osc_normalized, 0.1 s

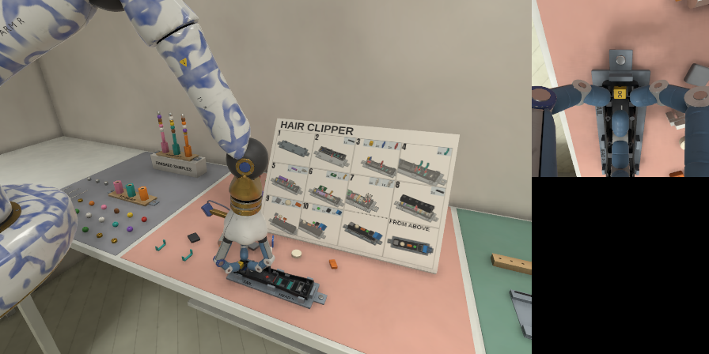R 342 -338 22, -1 8 -100, 87 -49 -5, 21, tips 0 -20 133, 17 10 132, -14 8 132. Base. Camera -67 -596 467, 81 40 -44, 43 -90 -2

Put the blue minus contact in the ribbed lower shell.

[0.000, 0.000, 0.037, 0.000, 0.000, 0.000, 0.70, 0.000, 0.000, 0.000, 0.000, 0.000, 0.000, 0.000, 0.000, 0.000, 0.000, 0.000, 0.000]
